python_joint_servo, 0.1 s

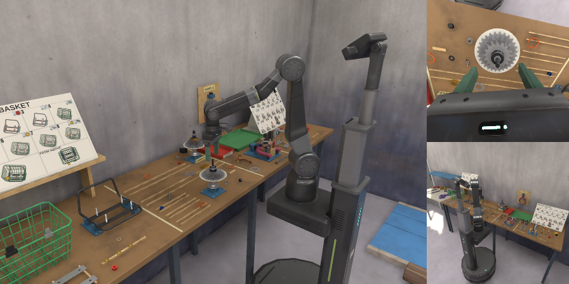R joints -44 20 93 0 67 28, 402 242 199, 0 1 -100, -27 96 1, 79. Torso joints 445. Base. Camera -481 1251 812, 61 -70 -38, -76 -65 -1
arm.servo_j([-0.767, 0.346, 1.618, 0.006, 1.171, 0.496])
arm.gripper.move(0.079)
torso.move(0.445)
base.move(0.000, 0.000, 0.000)

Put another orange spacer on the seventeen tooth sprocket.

arm.servo_j([-0.737, 0.374, 1.497, 0.005, 1.264, 0.475])
arm.gripper.move(0.052)
